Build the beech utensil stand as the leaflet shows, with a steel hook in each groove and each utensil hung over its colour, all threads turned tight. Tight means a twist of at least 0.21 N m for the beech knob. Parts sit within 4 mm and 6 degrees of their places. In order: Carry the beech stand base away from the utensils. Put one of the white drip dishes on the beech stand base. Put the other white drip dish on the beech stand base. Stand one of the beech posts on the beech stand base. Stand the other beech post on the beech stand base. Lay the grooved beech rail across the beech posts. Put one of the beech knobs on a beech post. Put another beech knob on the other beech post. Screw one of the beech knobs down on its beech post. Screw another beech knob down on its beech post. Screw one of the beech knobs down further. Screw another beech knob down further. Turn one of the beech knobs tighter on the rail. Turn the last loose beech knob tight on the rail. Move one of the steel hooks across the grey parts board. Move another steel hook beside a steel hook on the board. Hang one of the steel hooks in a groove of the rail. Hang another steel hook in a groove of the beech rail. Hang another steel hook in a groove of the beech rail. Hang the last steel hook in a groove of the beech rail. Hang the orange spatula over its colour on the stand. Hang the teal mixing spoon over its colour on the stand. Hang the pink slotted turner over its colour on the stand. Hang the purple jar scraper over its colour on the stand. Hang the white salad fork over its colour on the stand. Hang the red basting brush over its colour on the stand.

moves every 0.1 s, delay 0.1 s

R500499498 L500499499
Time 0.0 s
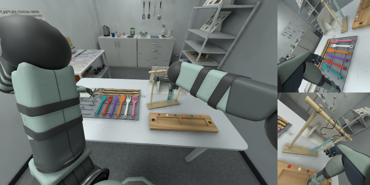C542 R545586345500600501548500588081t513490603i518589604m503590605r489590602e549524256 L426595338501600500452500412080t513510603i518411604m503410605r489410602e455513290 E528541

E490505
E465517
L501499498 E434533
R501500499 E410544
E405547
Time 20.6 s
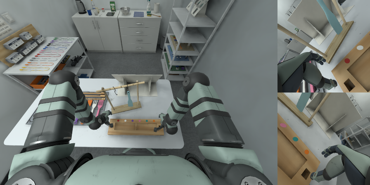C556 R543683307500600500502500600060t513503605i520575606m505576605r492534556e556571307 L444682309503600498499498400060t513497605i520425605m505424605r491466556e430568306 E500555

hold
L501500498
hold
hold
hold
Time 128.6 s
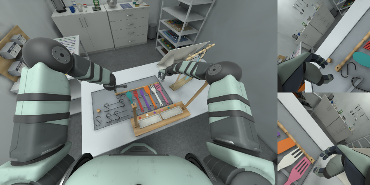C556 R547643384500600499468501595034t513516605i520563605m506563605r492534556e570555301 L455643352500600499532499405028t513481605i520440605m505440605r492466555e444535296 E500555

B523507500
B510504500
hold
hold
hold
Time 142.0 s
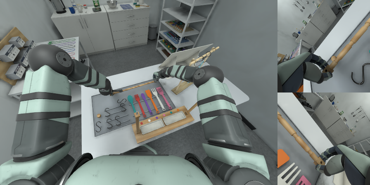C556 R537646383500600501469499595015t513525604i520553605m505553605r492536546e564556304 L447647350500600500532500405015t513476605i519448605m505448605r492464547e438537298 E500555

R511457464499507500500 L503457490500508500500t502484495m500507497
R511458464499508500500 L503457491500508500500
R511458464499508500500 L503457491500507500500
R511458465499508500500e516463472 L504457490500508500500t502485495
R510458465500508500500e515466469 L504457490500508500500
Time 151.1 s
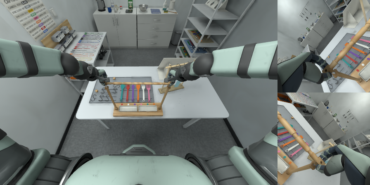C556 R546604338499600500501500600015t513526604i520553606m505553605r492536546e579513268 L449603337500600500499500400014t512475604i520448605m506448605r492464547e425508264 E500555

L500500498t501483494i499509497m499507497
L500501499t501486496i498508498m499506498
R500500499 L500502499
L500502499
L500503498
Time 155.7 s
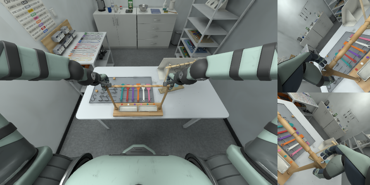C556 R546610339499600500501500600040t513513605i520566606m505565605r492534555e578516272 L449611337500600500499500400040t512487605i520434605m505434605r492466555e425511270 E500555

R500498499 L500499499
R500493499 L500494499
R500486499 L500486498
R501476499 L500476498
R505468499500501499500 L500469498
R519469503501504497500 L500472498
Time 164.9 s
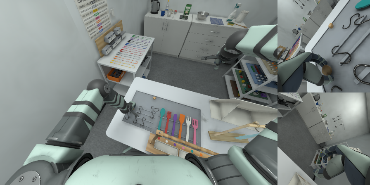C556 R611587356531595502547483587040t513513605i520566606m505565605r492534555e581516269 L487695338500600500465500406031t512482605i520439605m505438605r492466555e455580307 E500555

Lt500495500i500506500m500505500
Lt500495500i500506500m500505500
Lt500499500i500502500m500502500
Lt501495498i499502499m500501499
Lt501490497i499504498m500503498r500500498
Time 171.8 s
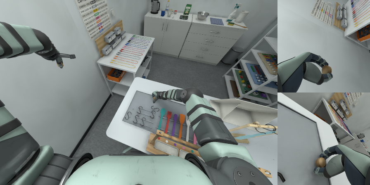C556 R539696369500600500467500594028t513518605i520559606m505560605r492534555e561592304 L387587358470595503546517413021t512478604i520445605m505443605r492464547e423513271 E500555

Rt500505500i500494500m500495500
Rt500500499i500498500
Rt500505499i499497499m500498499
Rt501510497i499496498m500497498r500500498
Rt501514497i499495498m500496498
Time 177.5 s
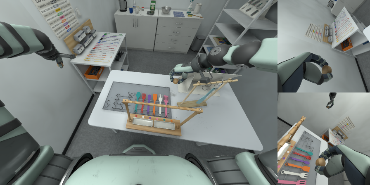C556 R548591331500600500418500558021t513522604i520555606m505556605r492536547e585511257 L387586358470595503546517413021t512478604i520445605m505443605r492464547e422514272 E500555

B454474466
B463478472
B471483478
B481488486
B491494493
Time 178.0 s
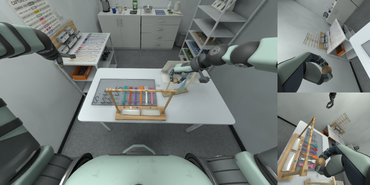C556 R548591332500600500418500558021t513522604i520555606m505556605r492536547e584511259 L387586359469595503546517413021t512478604i520445605m505443605r492464547e422514274 E500555

hold
hold
hold
hold
hold
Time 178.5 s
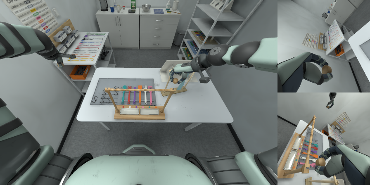C556 R548591331500600500418501558021t513522604i520555606m505556605r492536547e586511256 L387587358470595503546517413021t512478604i520445605m505443605r492464547e423514271 E500555

hold
hold
hold
hold
hold
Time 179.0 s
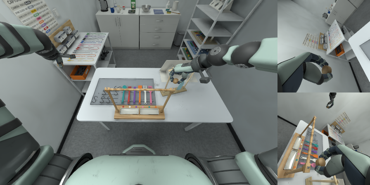C556 R548591331500600500418500558021t513522604i520555606m505556605r492536547e585511257 L387587358470595503546517413021t512478604i520445605m505443605r492464547e423514272 E500555

R502500496 L505499496500499499500
R505501493500501500500 L512499493501498498500
R505507494 L523500489501496497500
R503513497t500511497m500495499 L532501486501494496500
R501514499 L540501484500492495500
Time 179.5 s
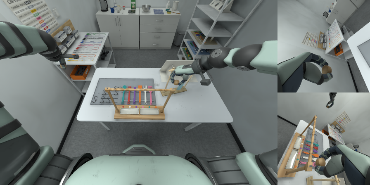C556 R549594330500600500419500558021t513522604i520555606m505556605r492536547e586512257 L396587355474596502551516416021t512478604i520445605m505443605r492464547e427511271 E500555

R501510499 L544502483500491494500
L546502481501491494500
R500500498 L546502480501491493500
R499499498501500500500 L546502479501491493500
L545501480501491494500
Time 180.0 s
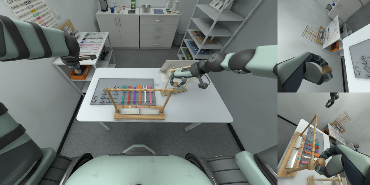C556 R549597330500600500419500558021t512522604i520555606m505557606r492536547e586512258 L420589345485599500566510425021t512478604i520445605m505443605r492464547e438507267 E500555

L546502481500491494500
L545503482500491493500
L546503482501491493500
L544503481501491493500
L537508483500493494500
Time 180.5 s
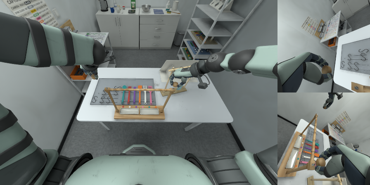C556 R549597330500600500419500558021t512522604i520555606m505557606r492536547e586512258 L445590335496600500578503437021t512478604i520445605m505443605r492464547e448505264 E500555

L527514487500495496500
L514516493500497498500
L504514498
L499507500
L498502499
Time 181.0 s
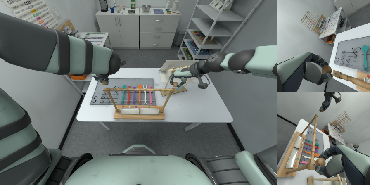C556 R549597330500600500419500558021t512522604i520555606m505557606r492536547e586512258 L452597332500600500581500442021t512478604i520445605m505443605r492464547e452507267 E500555

hold
hold
hold
hold
L498500499
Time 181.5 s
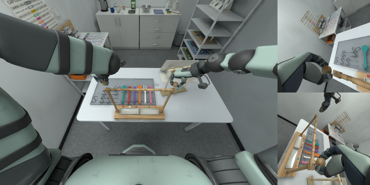C556 R549597330500600500419500558021t512522604i520555606m505557606r492536547e586512258 L452597332500600500581500441021t512478604i520445605m505443605r492464547e452507267 E500555

R498499500 L497500499
hold
Rt502511498i499493498m499494498
hold
hold
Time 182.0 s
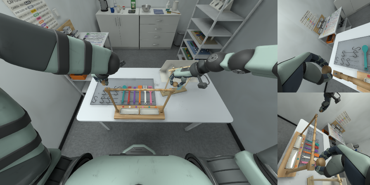C556 R549597330500600500419500558021t513522605i520555605m505556605r492536547e586512258 L452597332500600500581500441021t512478604i520445605m505443605r492464547e452507267 E500555

L501504499501500499500
L503508498
L504509497502500499500
L503508498
L500507498
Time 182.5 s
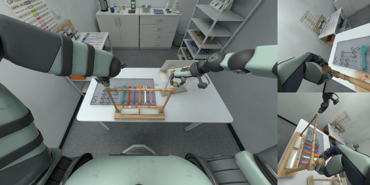C556 R549597330500600500419500558021t513522605i520555605m505556605r492536547e586512258 L454601332501600502581500441021t512478604i520445605m505443605r492464547e452508268 E500555

L497506498
L496504498
L497503498
L497502498
L497502499
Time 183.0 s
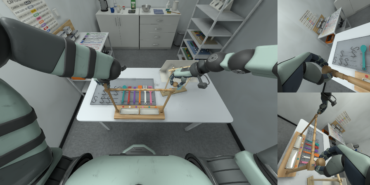C556 R549597330500600500419500558021t513522605i520555605m505556605r492536547e586512258 L453603331501600502581500441021t512478604i520445605m505443605r492464547e452508270 E500555

L498502499
L498502499
Rt500511497
L499502499
hold
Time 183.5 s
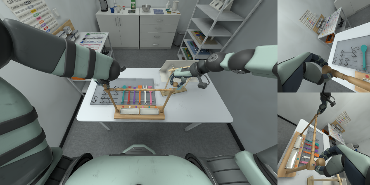C556 R549597330500600500419500558021t513522605i520555605m505556605r492536547e586512258 L452604331501600502581500441021t512478604i520445605m505443605r492464547e452509271 E500555

hold
hold
R499502497499500501500 L499499498
R500505496
R500506495499500501500
R500506496499500501500
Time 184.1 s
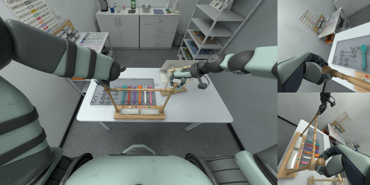C556 R549599329499600499419500558021t513522605i520554605m504556605r492536547e587513259 L452604331501600502581500441021t512478604i520445605m505443605r492464547e452509271 E500555

R499505498499500501500
R498504501
R498503502
R498503501
R498502501
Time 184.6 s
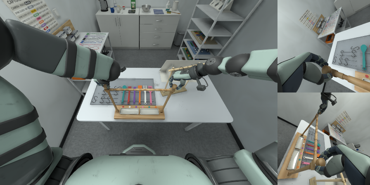C556 R549601330498600498419500559021t513522605i520554605m504556605r492536547e587514261 L452604331501600502581500441021t512478604i520445605m505443605r492464547e452509270 E500555

R498501500
R499501500
R499502500
hold
R499501499
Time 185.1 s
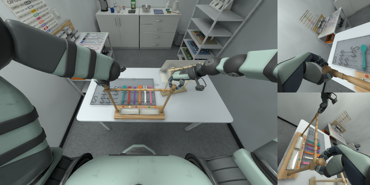C556 R549603331498600498419500558021t513522605i520554605m504556605r492536547e587515262 L452604331501600502581500441021t512478604i520445605m505443605r492464547e452509271 E500555

R499501498
hold
hold
hold
R499500499501500499500t500506499i499497499m500497499 L499501499
R500502499502500498500t499500500i500499500m500499500 L499503499
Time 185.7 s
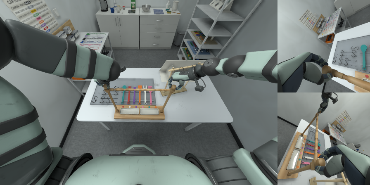C556 R549603330498600498419500558021t513522605i520554605m504556605r492536547e587515262 L452604331501600502581500441021t512478604i520445605m505443605r492464547e452509271 E500555

Rt500499500i500501500m500501500 L499504499
R499500498501498499500 L499503499500503500500
R499499498500486498500t501500500i500501500m500502500 L499501498500516500500
R499498499499471497500t500499500i500502500 L499500498500532499500
R497498499498459496500t500495500i500506500m500505500 L498501498500545499500e452495489
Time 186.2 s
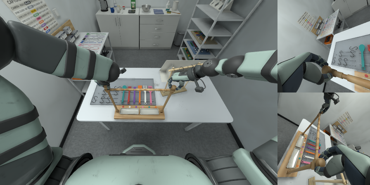C556 R549604330501600500412502547025t513520605i520556606m505558606r492536547e585516265 L452606331501600502571500429021t513478605i520445605m505443605r492464547e446508269 E500555

R497498499499453495500t500492500i500509500m500508500r500499504 L498501498500552500500t499490497i500505498m499505498
R497499499500453495500i500510500m500508500r500498505 L498501498500553500500
R498499499500454495500m501506500r500499506 L499501497500553500500
R499500498501454496500r500499505 L499500497500553500500
R500500497502453496500i499501500 L499501497501554500500e442531495
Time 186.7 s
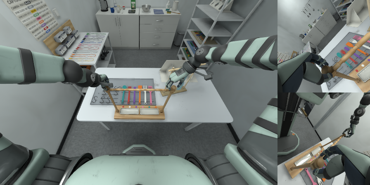C556 R549604330510599504407511465042t512512605i521567606m505567606r492534553e574519279 L453606331502600500486500401020t513478604i521445605m504444604r492464547e413513262 E500555

R501500497503452497500 L499501497501556500500
R501499498503451498500 L498500497500556500500
R502500499502450499500 L498500498500557500500
R503501499501451500500 L499500499500557501500
R503501499500454500500 L499500499501558501500
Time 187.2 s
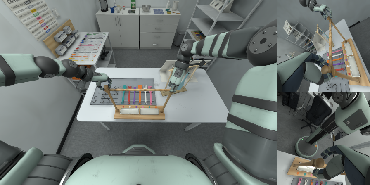C556 R550604330505599516470517406043t512511605i520567606m505567606r492534555e553520285 L452606330502600498408501460020t513478604i521445605m504443604r492464547e402523268 E500555

R503501499500461500500 L500500498501557500500
R502500499500475501500 L500500498500557500500
R501500498500489501500 L500500499500557501500
L501499499500557502500
L502499499500557502500
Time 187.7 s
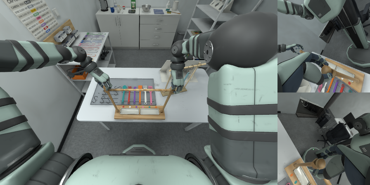C556 R550604330497599516518517403043t513511605i520567606m505567606r492534555e541522285 L451606330500600499420501560020t513478604i521445605m504443604r492464547e421526285 E500555

L502499500500557501500t498490498
L501499500500557501500
L501499499500551501500
L501498499500544500500
L501498499500529500500
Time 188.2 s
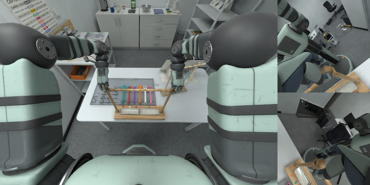C556 R550604330497599516517517403043t513511605i520567606m505567606r492534555e540521285 L451606330498600500506500600020t512477604i521446605m504443605r492464547e449527291 E500555

hold
hold
R499499499 L498499499500500500500
hold
hold
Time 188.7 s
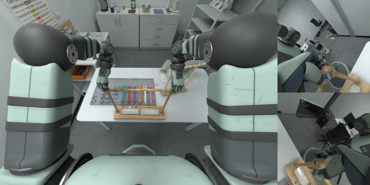C556 R550604330497599516517517403043t513511605i520567606m505567606r492534555e541521285 L451606331498600500524500597020t512477604i521446605m504443605r492464547e454527291 E500555

L501499498
R501500498
R502500498 L502499497
hold
hold
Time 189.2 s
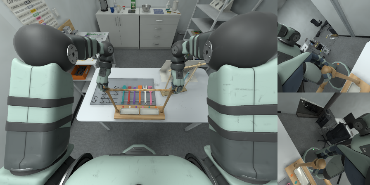C556 R550604330497599517517517403043t513511605i520567606m505567606r492534555e540521285 L452606330498600500524500597020t512477604i521446605m504443605r492464547e454527291 E500555

hold
Lt500495499i499502500m500503499
Lt501500500i500501500m500501500
Lt500501500i500499500m500499500
hold
Lt500501500i500498500m500499500
Lm500499500
Lt500505500i500495500m500495500
Lt500508500i500491500m500491500r500501504
Lt500508500i500491500m501492500r500502505
